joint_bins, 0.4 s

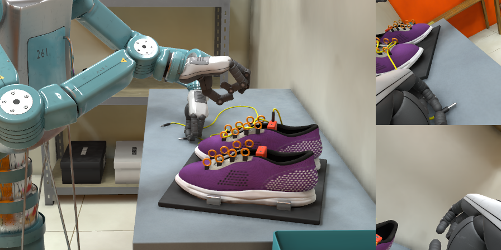R joints 54 35 -51 109 6 -55 65, 629 -114 204, 55 28 -79, 82 1 57, 4, tips 17 33 107, 18 61 108, 6 43 74. L joints 38 41 -41 96 76 -66 -28, 452 165 -4, -18 -10 -98, -48 88 0, 0, tips 18 -37 106, 19 -53 108, 7 -44 65. Torso joints 286. Base. Camera 839 -1374 555, -23 92 -31, 97 25 1

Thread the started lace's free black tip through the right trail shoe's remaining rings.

128 128 128 128 128 128 128 13 128 128 128 128 128 128 128 128 128 130 130 129 133 129 125 133 0 127 132 130 128 125 129 128 128 127 128 128 128 128
